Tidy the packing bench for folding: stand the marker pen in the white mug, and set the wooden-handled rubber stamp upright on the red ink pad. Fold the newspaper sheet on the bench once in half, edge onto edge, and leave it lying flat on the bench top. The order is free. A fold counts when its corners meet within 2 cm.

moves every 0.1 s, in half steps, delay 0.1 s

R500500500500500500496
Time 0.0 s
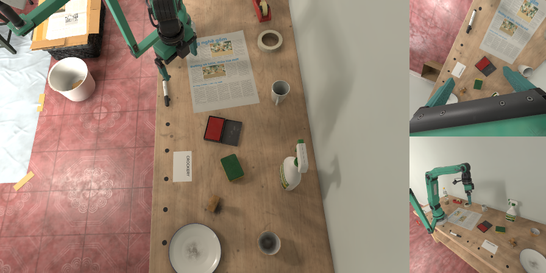C568 R464683381500600500569500572110

R503514485496502499500
R508536462488508497490
R515562438479512496500
R518578421473516494493
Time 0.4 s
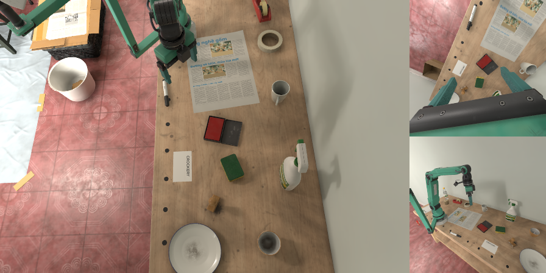C568 R465686377501600496571503570100

R519586412471518493500
R520588408471520490494
R519590405471520490500
R519590405469520489494
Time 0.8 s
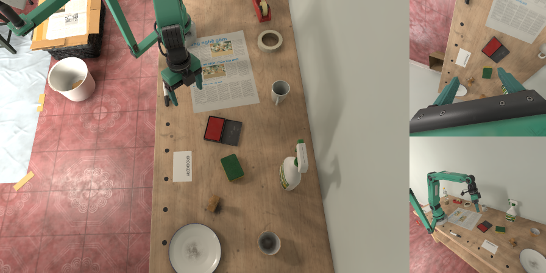C568 R468701361504598479579510561087

R521588406469518489500
R521588406468518486494
R521588406468518486500
R521588406469518485494
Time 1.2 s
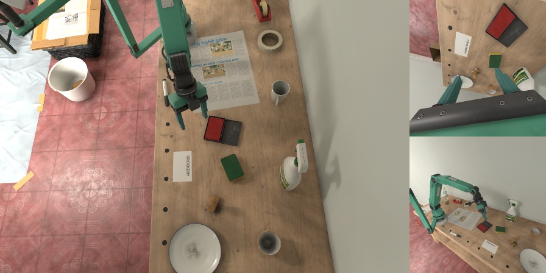C568 R472717345507592461586514549075

R521588406469518485500
R521586406470516483495
R519586405472516484500
R520582403473516482497
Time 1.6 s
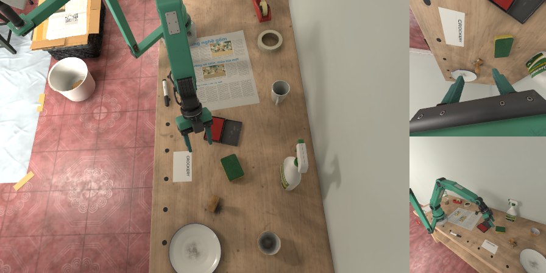C568 R475732328511583445592514538064

R520580401478516483500
R521576399482516483500
R520572396487516484500
R521568394491514485500
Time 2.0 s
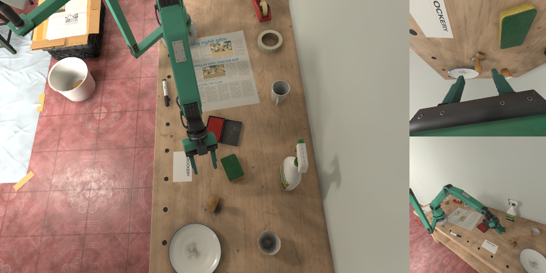C568 R479746311513574434596508527061

R520558403494512487500
R518546418498510489500
R512528446498508492500
R505514470
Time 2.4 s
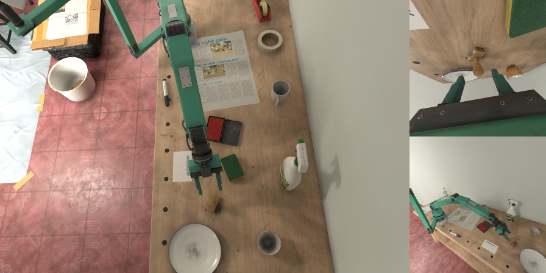C568 R482756295513571431598501520061

hold
hold
hold
R503514485
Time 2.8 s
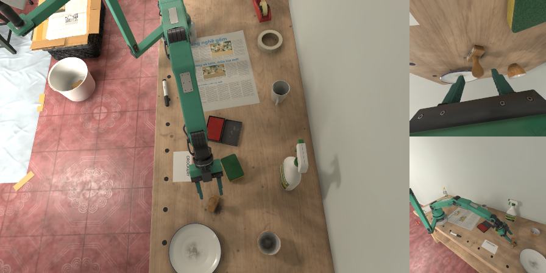C568 R483757293513571430598500519061

R507528471
R511540462
R511540462
R508528474
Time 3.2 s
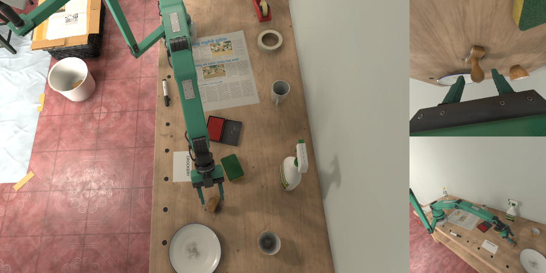C568 R484762288513571431598500519061

hold
hold
R500500500500500500460
R500500500500500500460
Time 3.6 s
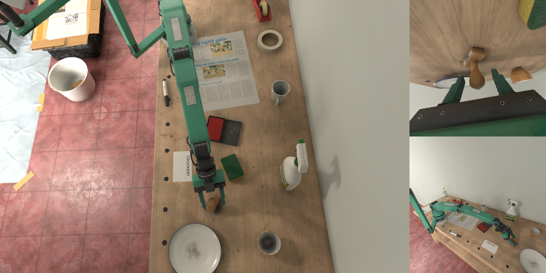C568 R485765286514571431598500519061

R500500500500500500460
R500500500500500500462
hold
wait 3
R499474509
